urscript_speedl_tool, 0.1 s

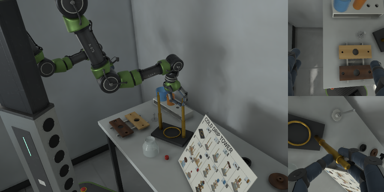R 137 717 1178, 41 90 -12, 87 -43 -24, 5, tips 0 -13 145, 12 13 146, -12 6 146. L -237 692 1502, 39 91 11, 43 -7 -90, 126, tips 0 75 145, 12 -74 147, -12 -74 147. Base. Camera 1690, -5 48 87, 100 10 0

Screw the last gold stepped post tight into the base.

speedl(in_tool([0.010, 0.004, 0.003, 0.01, -0.93, 1.84]), a=5) # right
rq_move(254) # right
set_thumb([0.000, 0.000, 0.000]) # right
set_index([0.000, 0.000, 0.000]) # right
set_middle([0.000, 0.000, 0.000]) # right
speedl(in_tool([0.000, 0.000, 0.000, 0.00, 0.00, 0.00]), a=5) # left
rq_move(0) # left
set_thumb([0.000, 0.000, 0.000]) # left
set_index([0.000, 0.000, 0.000]) # left
set_middle([0.000, 0.000, 0.000]) # left
set_base([0.000, 0.000, 0.00])
